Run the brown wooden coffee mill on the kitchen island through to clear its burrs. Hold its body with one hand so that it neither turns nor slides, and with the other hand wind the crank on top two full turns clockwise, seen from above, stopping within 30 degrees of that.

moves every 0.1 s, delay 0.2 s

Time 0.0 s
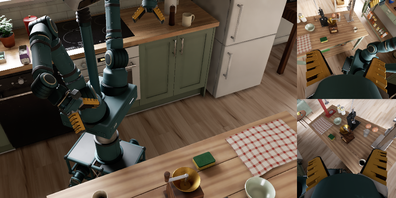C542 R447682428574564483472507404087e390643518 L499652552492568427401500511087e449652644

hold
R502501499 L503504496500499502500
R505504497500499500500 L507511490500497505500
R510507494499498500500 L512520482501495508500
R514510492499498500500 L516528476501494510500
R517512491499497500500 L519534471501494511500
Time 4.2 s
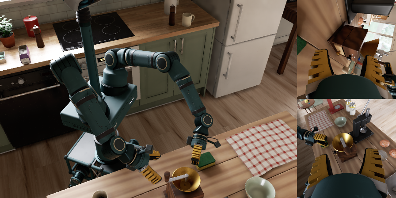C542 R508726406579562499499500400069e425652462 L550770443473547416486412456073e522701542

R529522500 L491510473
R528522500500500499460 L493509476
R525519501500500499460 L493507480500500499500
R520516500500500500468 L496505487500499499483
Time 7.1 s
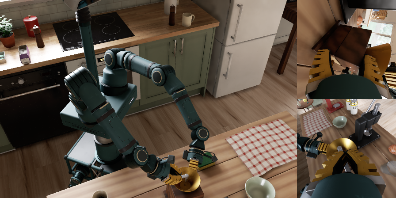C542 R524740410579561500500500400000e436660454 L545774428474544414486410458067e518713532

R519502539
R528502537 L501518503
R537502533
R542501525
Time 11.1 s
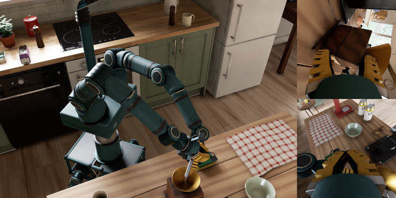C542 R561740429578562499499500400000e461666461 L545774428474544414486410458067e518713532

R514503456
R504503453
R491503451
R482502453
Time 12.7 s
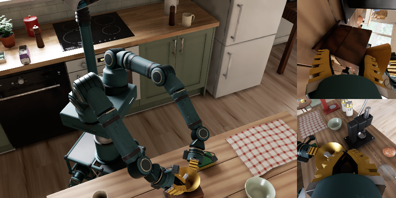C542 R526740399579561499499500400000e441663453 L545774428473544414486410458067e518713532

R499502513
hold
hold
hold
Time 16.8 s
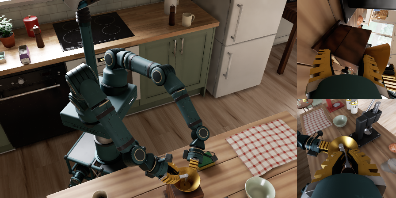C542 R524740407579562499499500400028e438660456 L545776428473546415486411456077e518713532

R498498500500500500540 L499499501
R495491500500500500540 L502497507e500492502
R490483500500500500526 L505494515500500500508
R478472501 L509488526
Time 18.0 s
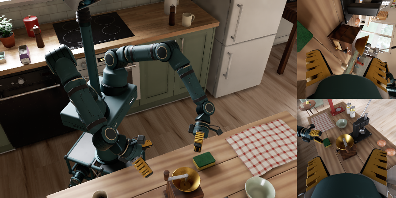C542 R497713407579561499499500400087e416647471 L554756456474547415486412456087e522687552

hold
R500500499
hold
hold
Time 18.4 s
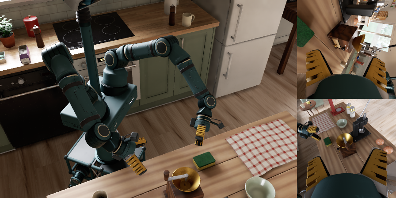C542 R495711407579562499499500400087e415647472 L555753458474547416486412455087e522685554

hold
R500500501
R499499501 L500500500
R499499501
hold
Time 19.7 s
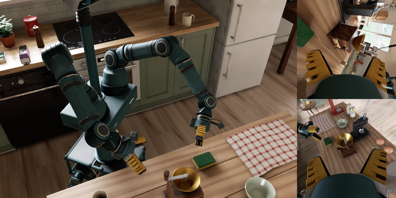C542 R494711407579562499499500400087e414647473 L555753458474547416486412455087e522685554

hold
hold
hold
hold
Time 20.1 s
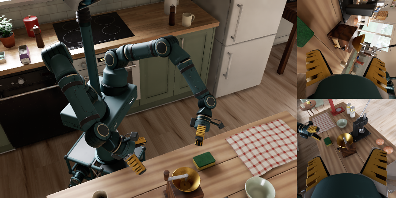C542 R494711407579562499499500400087e414647473 L555753458474547416486412455087e522685554

done
